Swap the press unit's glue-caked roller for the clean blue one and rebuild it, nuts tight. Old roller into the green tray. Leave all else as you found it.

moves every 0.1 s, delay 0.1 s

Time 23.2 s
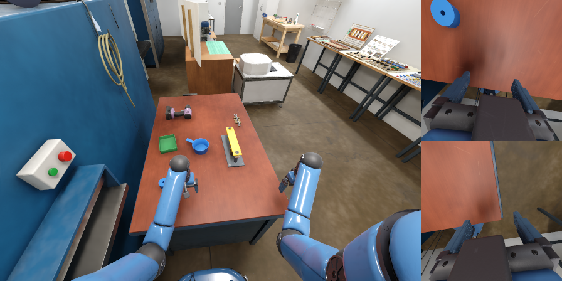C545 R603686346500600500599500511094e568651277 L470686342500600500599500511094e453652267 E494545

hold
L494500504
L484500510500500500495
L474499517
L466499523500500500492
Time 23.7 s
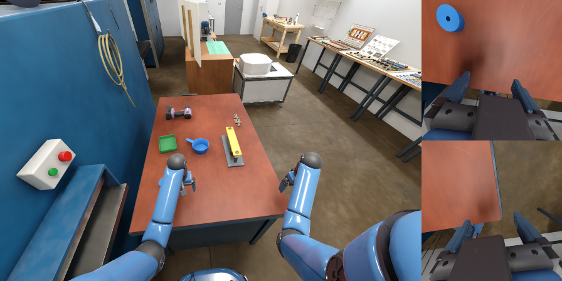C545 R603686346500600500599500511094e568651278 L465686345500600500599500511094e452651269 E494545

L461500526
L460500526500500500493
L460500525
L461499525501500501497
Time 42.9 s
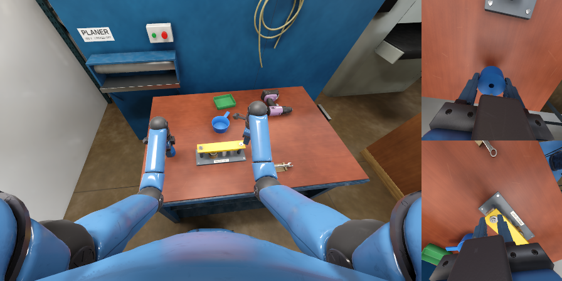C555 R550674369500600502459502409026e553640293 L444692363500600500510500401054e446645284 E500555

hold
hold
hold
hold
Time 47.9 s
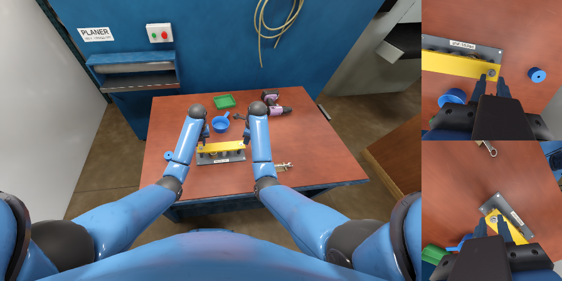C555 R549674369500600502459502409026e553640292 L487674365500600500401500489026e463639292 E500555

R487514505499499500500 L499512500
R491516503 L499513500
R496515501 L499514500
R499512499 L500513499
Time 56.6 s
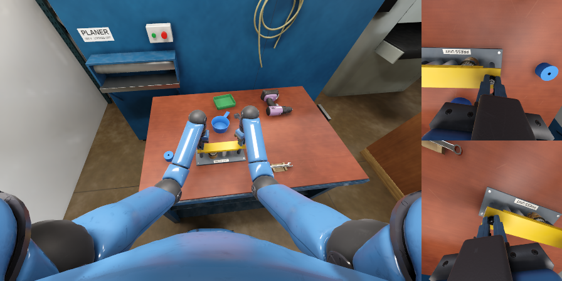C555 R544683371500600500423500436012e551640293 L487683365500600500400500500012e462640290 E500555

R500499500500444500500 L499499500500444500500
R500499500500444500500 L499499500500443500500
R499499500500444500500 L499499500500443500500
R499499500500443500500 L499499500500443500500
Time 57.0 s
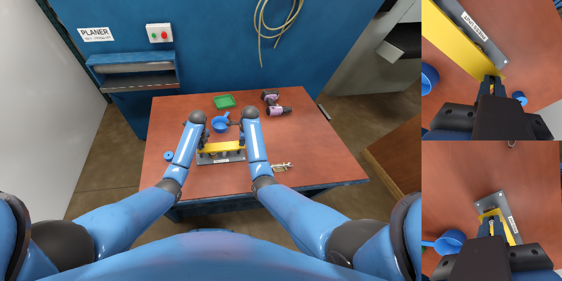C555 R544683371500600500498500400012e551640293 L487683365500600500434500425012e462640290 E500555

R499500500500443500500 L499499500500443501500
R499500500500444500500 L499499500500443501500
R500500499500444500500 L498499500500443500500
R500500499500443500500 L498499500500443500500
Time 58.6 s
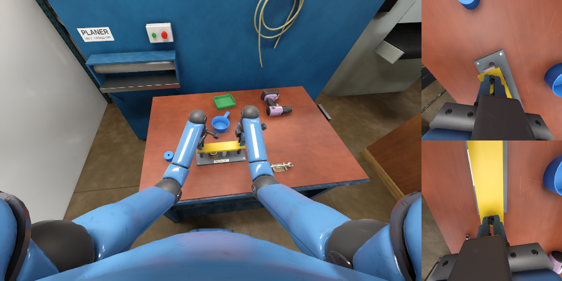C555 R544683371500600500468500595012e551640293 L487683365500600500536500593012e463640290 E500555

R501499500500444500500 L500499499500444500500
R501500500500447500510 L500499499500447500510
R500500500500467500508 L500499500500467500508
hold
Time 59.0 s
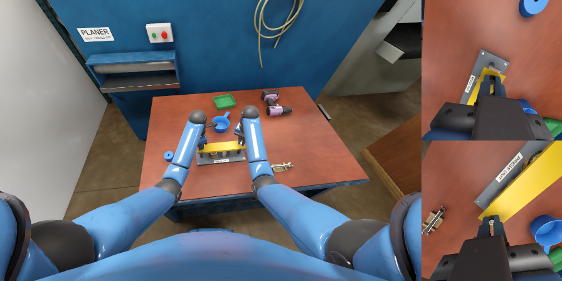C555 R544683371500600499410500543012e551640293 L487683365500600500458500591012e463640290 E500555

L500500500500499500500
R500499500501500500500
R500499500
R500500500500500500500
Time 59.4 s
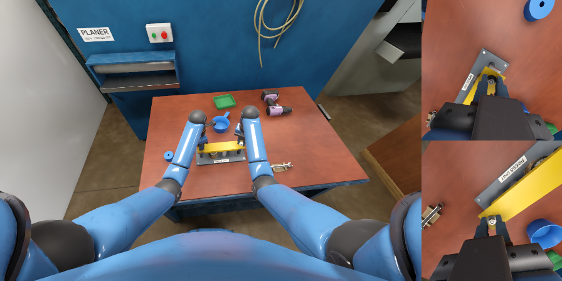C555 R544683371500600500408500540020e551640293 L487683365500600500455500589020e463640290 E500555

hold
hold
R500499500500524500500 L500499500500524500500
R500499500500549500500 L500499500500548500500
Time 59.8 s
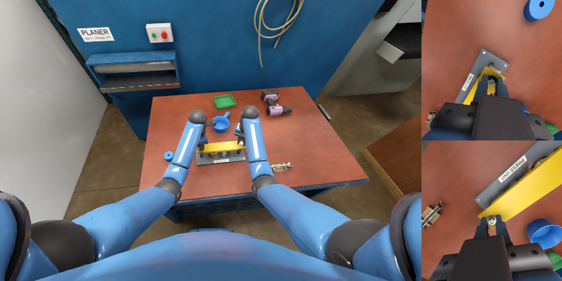C555 R544683371500600500410500544020e551640293 L487683365500600500460500591020e463640290 E500555

R500500500500556500500 L500499500500556500500
R500500499500556500500 L500500499500557500500
R500499499500557500500 L500500499500556500500
R500499500500557500500 L500500500500556500500
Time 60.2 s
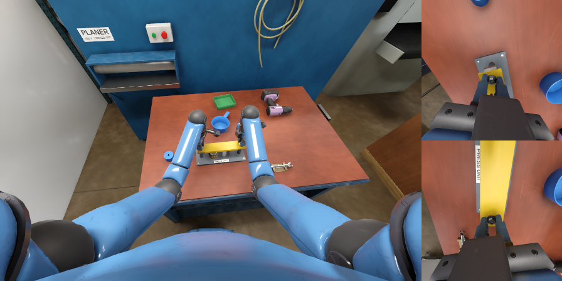C555 R544683371500600500475500597020e551640293 L487683365500600500543500590020e463640290 E500555

R500500500500557500500 L500499500500557500500
R500500500500557500500 L500499500500557500500
R500500500500556500500 L500500500500557500500
R500499500500556500500 L500500500500557500500
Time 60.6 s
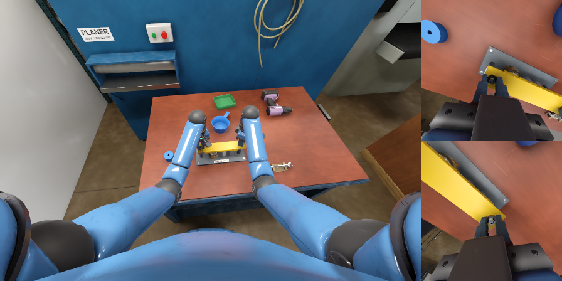C555 R544683371500600500558500581020e551640293 L487683365500600500597500525020e463640290 E500555

R500499499500557500500 L500499500500556500500
R500500499500557500500 L500499499500556500500
R500500500500556500500 L500500499500556500500
R500500500500556500500 L500500500500557500500
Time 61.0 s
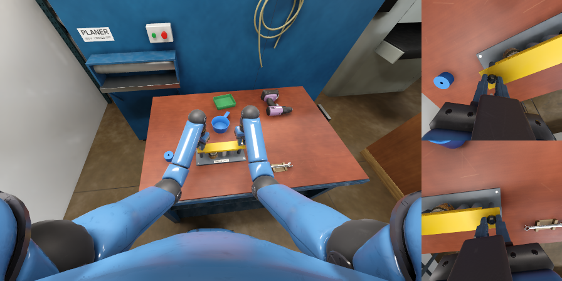C555 R544683371500600500600500508020e551640293 L487683365500600500582500443020e462640290 E500555

R500499500500557500500 L500500500500557500500
R500500500500557500500 L500500500500557500500
R500500500500556500500 L500500499500556500500
R500499499500556500500 L500499500501556500500
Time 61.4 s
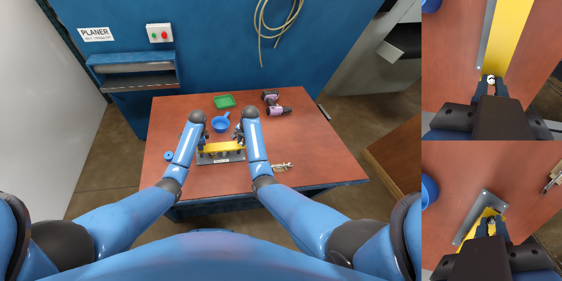C555 R544683371500600500570500429020e551640293 L487683365500600499508499400020e463640290 E500555

R500499499500557500500 L500499500501557500500
R500500500500557500500 L500500499500557500500
R500500500500557500500 L500500499500556500500
R500500500500556500500 L500500500500556500500
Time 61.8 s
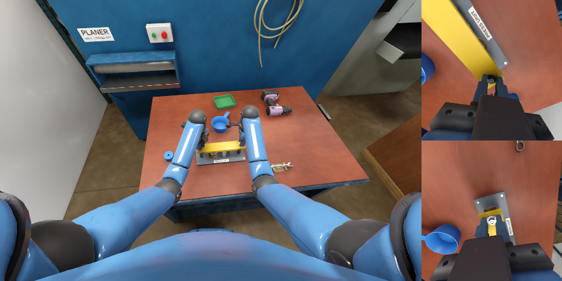C555 R544683371500600500490500401020e551640294 L487683365500600500429500430020e463640290 E500555

R500500500500556500500 L500500500500557500500
R500499500501553499480 L500499500500553500480
R500499499501532499500 L500499500500532500500
R500500499500511500500
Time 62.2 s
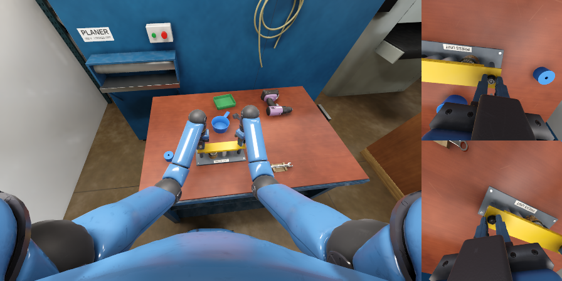C555 R544683371501600500422500437020e551640293 L487683365500600500400500501018e463640290 E500555

L499500499500501500500
hold
L499500499500500500500
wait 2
R500499500500475500500 L499500499500476500500
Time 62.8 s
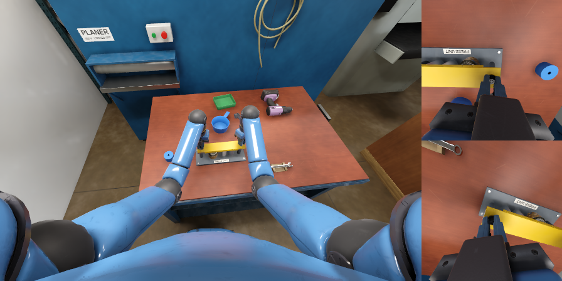C555 R544683371500600500419500441012e551640293 L487683365500600500400500506012e463640290 E500555

R500499500500451500500 L499500499500451500500
R500499500500444500500 L499500499500443500500
R500499500500444500500 L499500499500443500500
R500499500500444500500 L499500499500443500500
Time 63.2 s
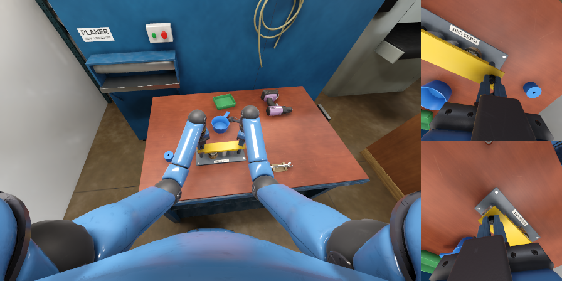C555 R544683371500600500466500406012e551640293 L487683365500600500413500450012e462640290 E500555

R500499500500443500500 L499500499499443500500
R500499500500443500500 L499500499499443500500
R500499500500444500500 L499500499499443501500
R500499500500444500500 L499500500499443501500
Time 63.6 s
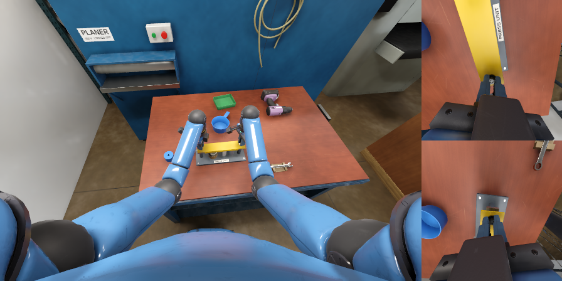C555 R544683371500600500550500414012e551640293 L487683365501600500483500401012e462640290 E500555

R500499499500443500500 L499500500500443500500
R500499499499443500500 L499500500500443500500
R500499499499444500500 L499500500500443500500
R500499499500443500500 L499500500500443500500
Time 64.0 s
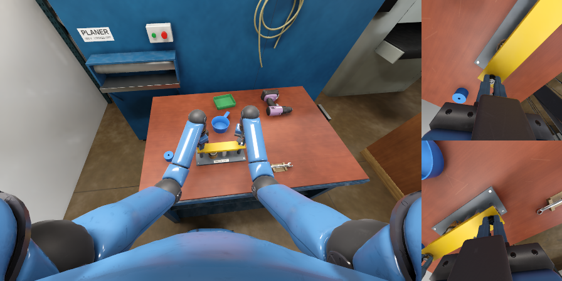C555 R544683371500600500598500483012e551640293 L487683365500600500565500424012e462640290 E500555

R500499499500443500500 L499500500500443500500
R500499499500443500500 L499500500500443501500
R501499499500444500500 L499500500500444501500
R501499499500444499500 L499500500500444500500
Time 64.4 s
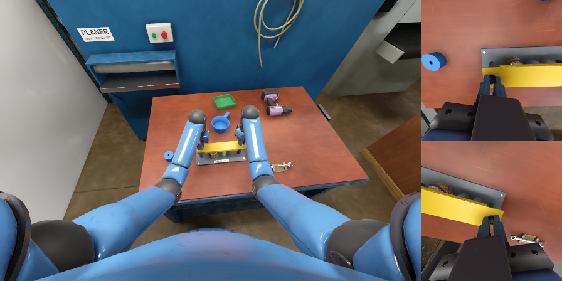C555 R544683371500600500576500564012e551640293 L487683365500600500600500501012e463640290 E500555

R501499499500443499500 L499500500500443500500
R501499500500443500500 L499500500500443500500
R501499500500444500500 L499500500500443501500
R501499500500444499500 L499500500500443501500
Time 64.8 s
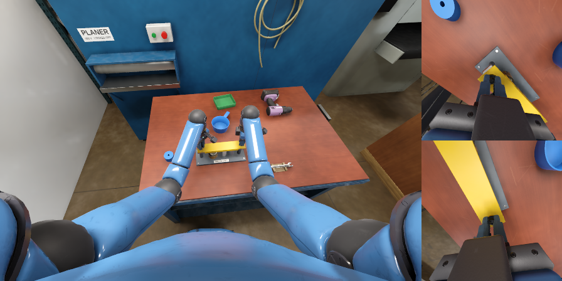C555 R544683371500600500500500600012e551640293 L487683365501600500564500577012e463640290 E500555

R501499500500444499500 L499500500500444500500
R501499500500444500500 L499500500500444500500
R501499500500447500510 L499500499500447500510
R501499500500467500508 L499500499500467500508
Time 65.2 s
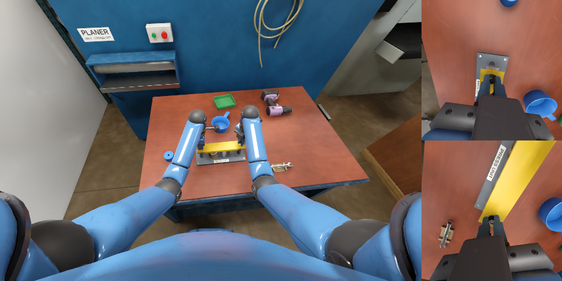C555 R544683371500600500424500565012e551640293 L487682365500600500483500598012e463640290 E500555

L499500499500489501500
hold
R500500500500500500500
hold
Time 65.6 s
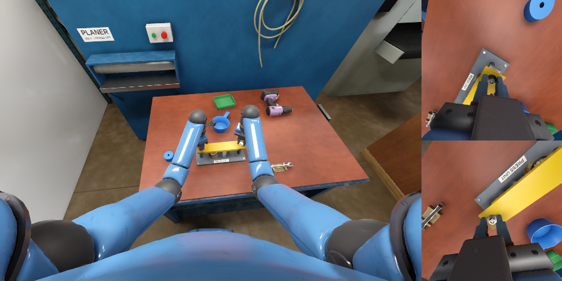C555 R544682371500600500408500540022e551640293 L487683365500600500454500589020e463640290 E500555

hold
hold
R500499500500524499500 L500499500500524500500
R500499500500548499500 L500499500500548500500
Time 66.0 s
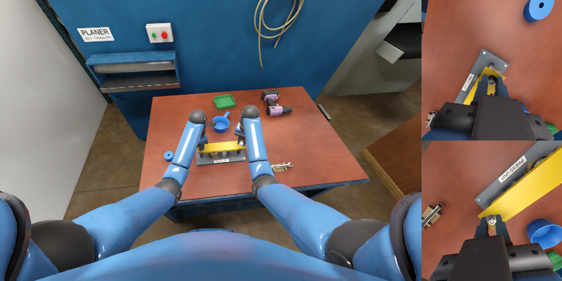C555 R544683371500600500410500545020e551640293 L487683365500600500460500591020e463640290 E500555

R500500499501556500500 L500500500500556500500
R500500499501557500500 L500500500500556500500
R500500500500557500500 L500500500499556500500
R500499500500556500500 L500499500499557500500
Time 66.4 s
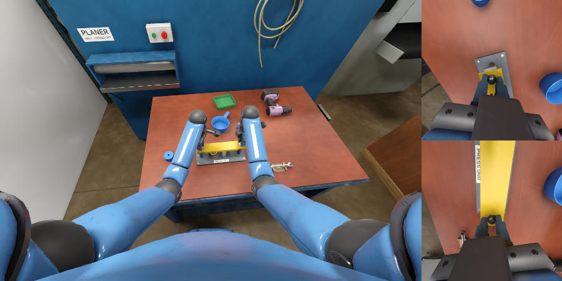C555 R544682371500600500475500597020e551640293 L487683365500600500542500591020e463640290 E500555

R500500500500556500500 L500499500500557499500
R500500500500557500500 L500500500500556499500
R500499500500557500500 L500500499500557500500
R500499499500556500500 L500499499500557500500
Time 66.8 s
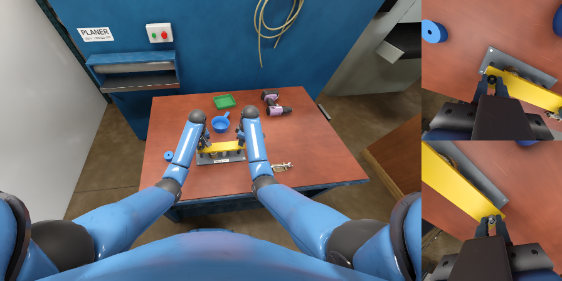C555 R544683371500600500558500581020e551640293 L487683365500600500597500526020e462640290 E500555

R500500499500556500500 L500500500500556500500
R500500500500557500500 L500500500500557500500
R500500500500557500500 L500499500500557500500
R500500500500556500500 L500499500500556500500
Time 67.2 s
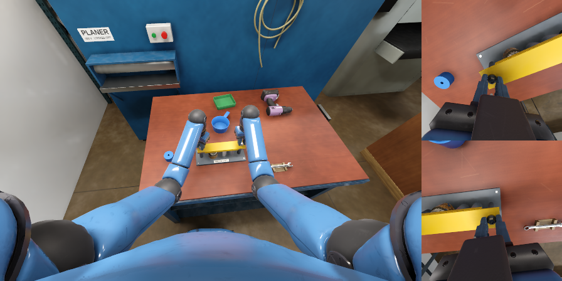C555 R544682371500600500600500508020e551640293 L487682365500600500582500442020e463640291 E500555

R500500500500556500500 L500500500500556500500
R500499500501557500500 L500500499500557500500
R500499499501557500500 L500500499501557500500
R500500499500557500500 L500500499501557500500
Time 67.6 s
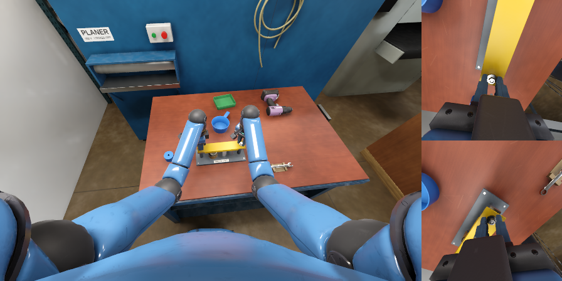C555 R544682371500600500570500429020e551640293 L487682365500600500508500400020e463640290 E500555

R500500500500557500500 L500499500500557500500
R500499500500556500500 L500499500500556500500
R499499500500556500500 L500500500500556500500
R500500500500556500500 L500500500500556500500
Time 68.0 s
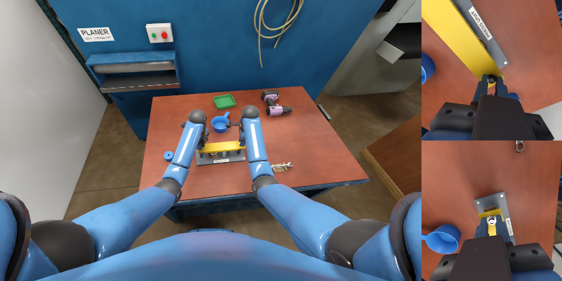C555 R544682371500600500490500400020e551640293 L487682365500600500429500429020e463640290 E500555

R500500500500557500500 L500500500500557500500
R500499500500553500480 L500500500500553500480
R500499499500532500500 L500499500500532500500
R500500499500511500500 L500499500500511500500
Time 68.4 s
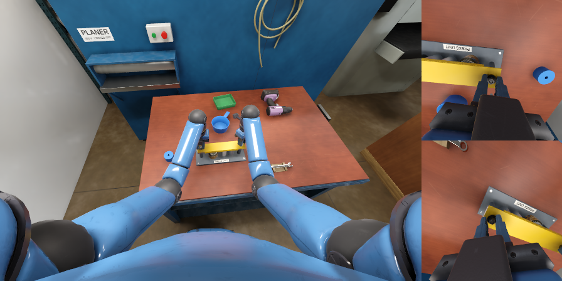C555 R544682371500600499422500437020e551640294 L487683365500600500400500502020e463640290 E500555

hold
hold
hold
hold
hold
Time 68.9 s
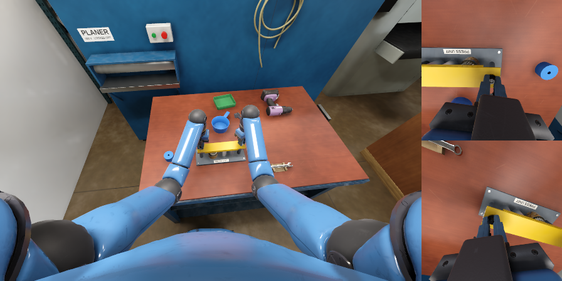C555 R544682371500600499420500441012e551640294 L487682365500600500400500506012e463640291 E500555

R500500500500476500500 L499500500500475500500
R500500500500451500500 L499500500500451500500
R500500500500444500500 L499500500500444500500
R500500500500444500500 L499500500500443501500
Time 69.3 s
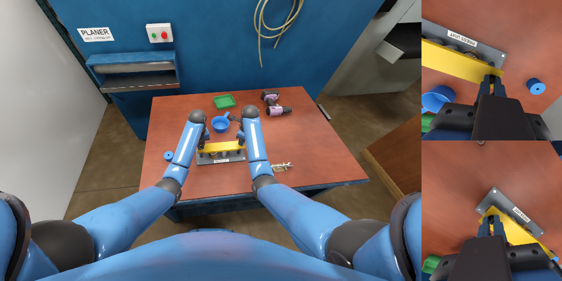C555 R544682371500600500456500410012e551640294 L487682365501600500409500459012e462640291 E500555

R500500500500443500500 L499500500500443501500
R500500500500443500500 L499500500500443500500
R500500500500444500500 L499500500500443500500
R500500500500444500500 L499500500500443500500
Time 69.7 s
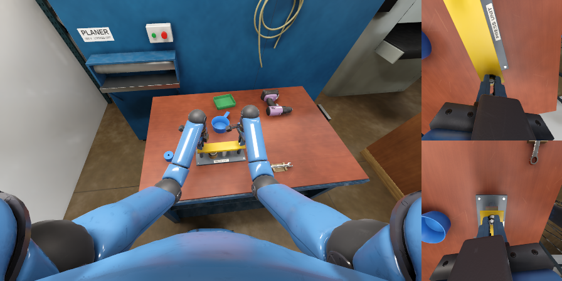C555 R544682371500600500540500409012e551640294 L487682365501600500472500404012e462640290 E500555

R500500500500444500500 L499500500500443501500
R500500500500443500500 L499500500499443501500
R500500500500443500500 L499500500500443500500
R500500500500444500500 L499500500500443500500
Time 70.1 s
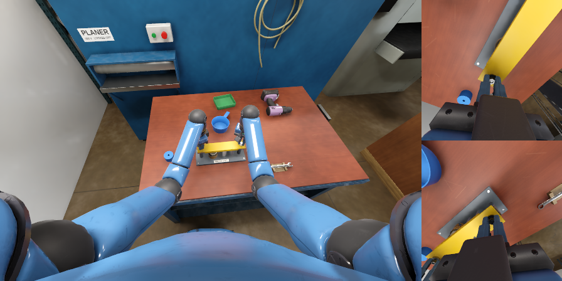C555 R544682372500600500596500472012e551640293 L487682365500600500556500417012e463640291 E500555

R500500500500443500500 L499500500500443500500
R500500500500443500500 L499500500500443500500
R500500500500443500500 L499500500500443500500
R501500500500444499500 L499500500499443500500
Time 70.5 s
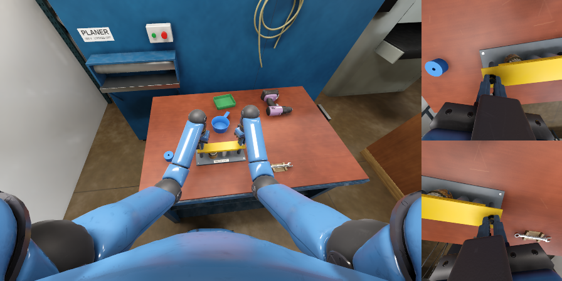C555 R544682372500600500583500556012e551640293 L487682365500600500599500489012e463640290 E500555

R501500500500444499500 L499500500499443500500
R501500500500443500500 L499500500500443500500
R501500500500443500500 L499500500500442501500
R501500500500444499500 L499500500500443501500
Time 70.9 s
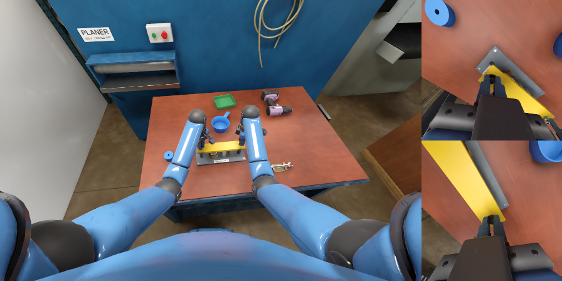C555 R544682371500600500511500599012e551640294 L487682365501600500572500569012e463640290 E500555

R501500500500444499500 L499500500500443500500
R501500500500443500500 L499500500500443500500
R501500500500443500500 L499500500500443501500
R501500500500447500510 L499500500500447501510
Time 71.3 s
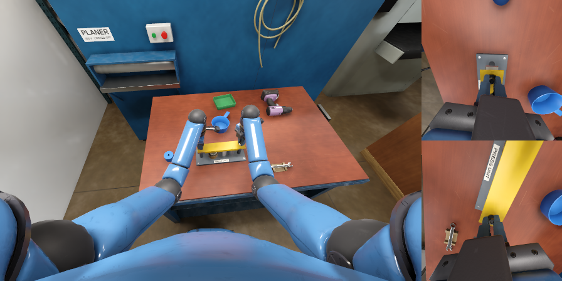C555 R544682371500600500431500572012e551640294 L487682365501600500494500600012e463640290 E500555

R501500500500468500508 L499500500500467500508
R500500500500489499500 L499500500500488500500
hold
R500500500
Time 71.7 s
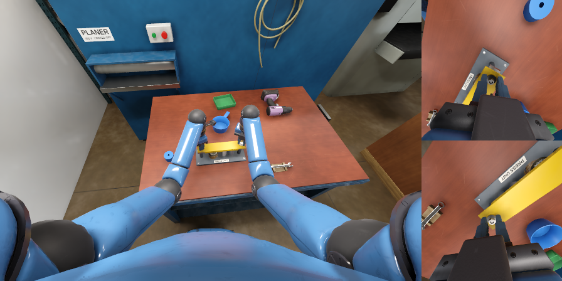C555 R544682371501600500408501539020e551640294 L487682365500600500454500589021e463640290 E500555

hold
hold
hold
hold
R500500500500525500500 L500500499500524500500
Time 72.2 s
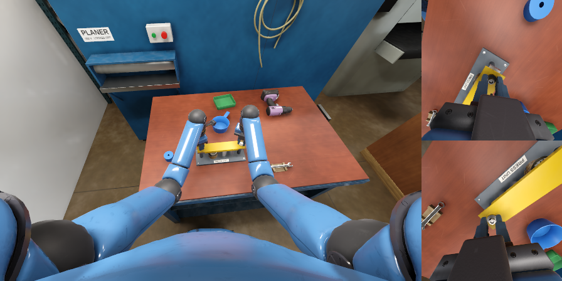C555 R544682371501600500408501540020e551640293 L487682365500600500455500589020e462640290 E500555

R500500500500549500500 L500500499500549500500
R500499500501556500500 L500500500500556500500
R500499500501556500500 L500499500500556500500
R500500499500556500500 L500499500500557500500
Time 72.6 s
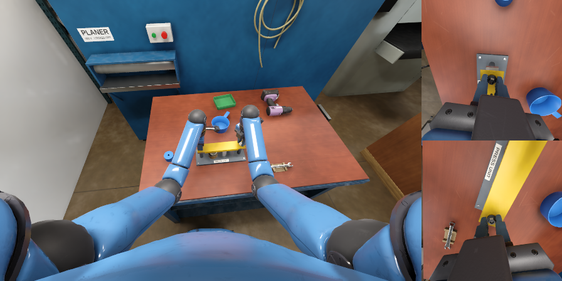C555 R544682371500600500445500584020e551640293 L487682365500600500511500599020e463640290 E500555

R500500499500557500500 L500500500500557500500
R500500500500557500500 L500500500500557500500
R500500500500556500500 L500499499500556500500
R500499500500557500500 L500499499500557500500
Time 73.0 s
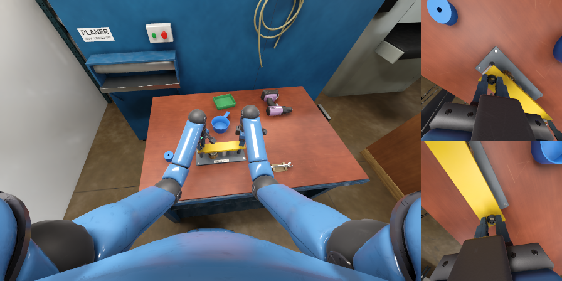C555 R544682371500600500529500596020e551640293 L487682365500600500583500555020e463640290 E500555

R500499500500557500500 L500500500500557500500
R500500500500556500500 L500500500500556500500
R500500500500556500500 L500500500500556500500
R500499500501557500500 L500500499500557500500
